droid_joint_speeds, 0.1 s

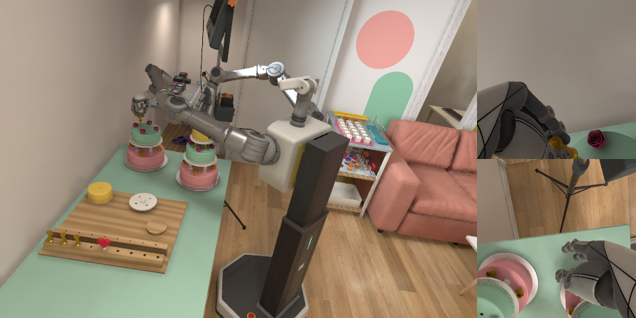R joints 110 41 -117 65 -23 56 -65, 735 23 341, 8 91 -41, -4 -41 -91, 45, tips 26 88 116, 35 145 115, 6 155 121, -23 146 116. L joints 90 39 -62 42 -135 97 -101, 831 309 307, 1 4 -100, -42 -91 -4, 5, tips 16 -38 134, 26 -58 136, 7 -59 135, -11 -47 60. Torso joints 727. Base. Camera -583 1141 1027, 55 -67 -50, -71 -69 15

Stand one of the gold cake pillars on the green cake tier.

[-0.01, 0.01, 0.00, 0.00, 0.00, 0.00, -0.01, 0.57, 0.000, 0.000, 0.000, 0.000, 0.000, 0.000, 0.000, 0.000, 0.000, 0.000, 0.000, 0.000, 0.01, -0.02, 0.00, -0.04, -0.01, -0.02, -0.02, 1.00, 0.000, 0.000, 0.000, 0.000, 0.000, 0.000, 0.000, 0.000, 0.000, 0.000, 0.000, 0.000, 0.000, 0.000, 0.000, 0.00]
